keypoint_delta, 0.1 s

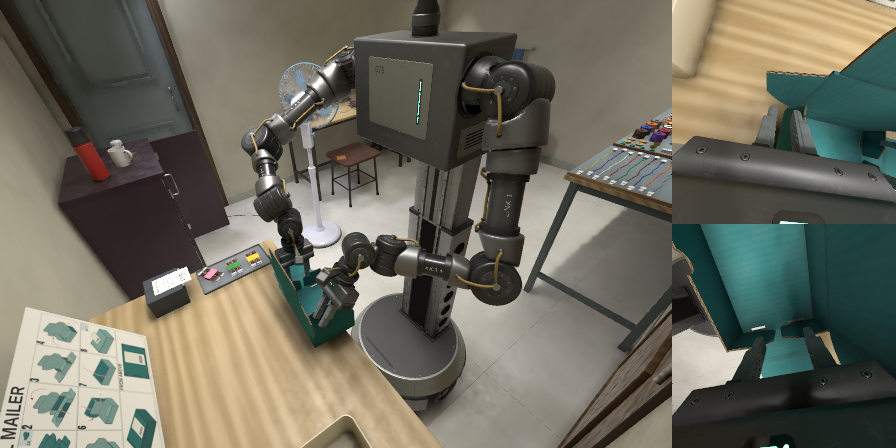R -180 712 684, -3 100 -6, -85 -5 -53, 53. L -91 653 476, -50 81 -32, -53 0 85, 20. Base. Camera 1584, -5 60 80, 100 8 0

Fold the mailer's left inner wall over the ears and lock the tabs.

R501509501506500504499501499 L493519516482496520510497475 B500500500
